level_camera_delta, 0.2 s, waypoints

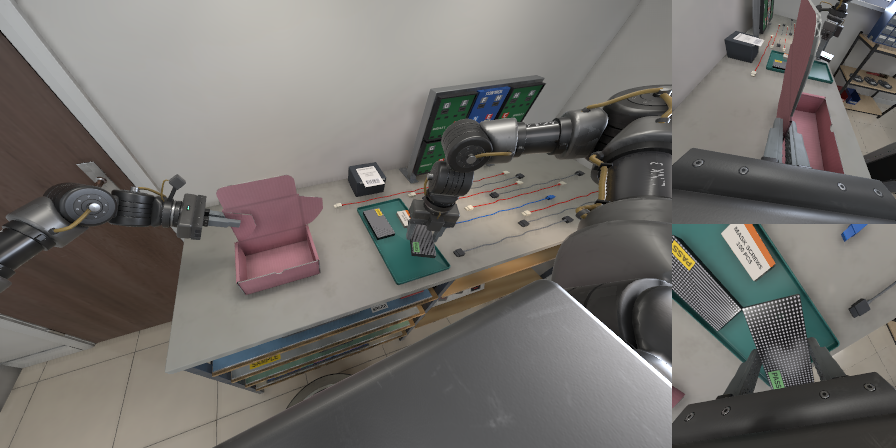R 250 517 401, 0 100 0, 99 0 -13, 63. L -268 445 395, 85 47 24, 27 0 -96, 6. Base. Camera 605, 0 76 65, 100 0 0

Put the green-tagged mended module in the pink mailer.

R459481500499522500493 L499500501500500500495 B500500500
